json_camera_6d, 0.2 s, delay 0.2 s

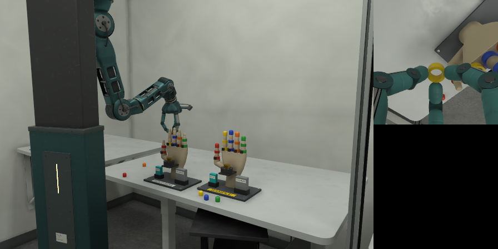R -75 34 1515, -1 99 15, -41 13 -90, 18, tips 0 -19 152, 18 10 152, -10 6 149. Base. Camera 459, 0 -99 -14
{"arm": {"position": [-0.075, 0.034, 1.515], "rotation": [0.910, 0.075, -0.407, -0.413, 0.129, -0.901], "gripper": 0.018, "thumb": [0.000, -0.019, 0.152], "index": [0.018, 0.010, 0.152], "middle": [-0.010, 0.006, 0.149]}, "base": [0.000, 0.000, 0.000]}

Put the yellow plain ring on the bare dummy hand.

{"arm": {"position": [-0.086, -0.010, 1.450], "rotation": [0.851, 0.069, -0.520, -0.525, 0.117, -0.843], "gripper": 0.003, "thumb": [0.000, -0.014, 0.150], "index": [0.012, 0.006, 0.149], "middle": [-0.010, 0.005, 0.149]}, "base": [0.000, 0.000, 0.001]}
